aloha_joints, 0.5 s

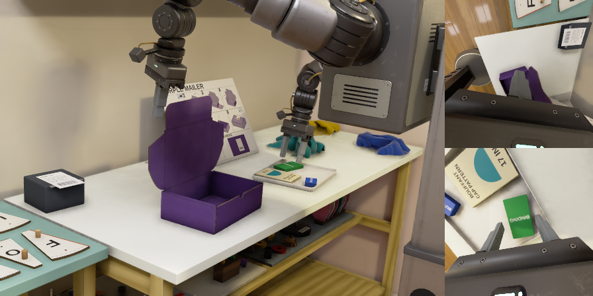R joints 80 49 -126 59 -41 26 -146, 541 -509 847, 5 22 -97, 97 -23 0, 65. L joints 117 37 -116 123 -70 3 60, 486 257 1113, 17 1 -99, 91 -40 15, 0. Torso joints 844. Camera -382 1250 1390, 55 -80 -26, -81 -58 6
[2.034, 0.649, -2.019, 2.146, -1.230, 0.050, 1.046, 0.00, 1.396, 0.856, -2.191, 1.037, -0.719, 0.446, -2.552, 0.59, 0.844]

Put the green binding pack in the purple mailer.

[2.034, 0.649, -2.019, 2.147, -1.230, 0.050, 1.046, 0.00, 1.328, 0.819, -2.189, 0.960, -0.671, 0.472, -2.557, 0.51, 0.844]
